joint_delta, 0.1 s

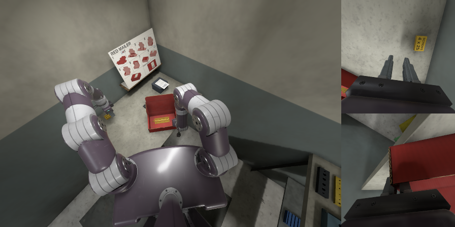R joints -16 42 57 92 12 -49 4, 426 -119 38, 61 1 -79, -1 100 0, 13. L joints 22 53 18 74 -2 33 -77, 508 371 121, 3 3 -100, 84 54 4, 29. Torso joints 802. Base. Camera 10 -9 865, 50 -7 -86, -14 -99 0

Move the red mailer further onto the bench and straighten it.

R501502498498499506499487 L537574455398507540497500 B500500500
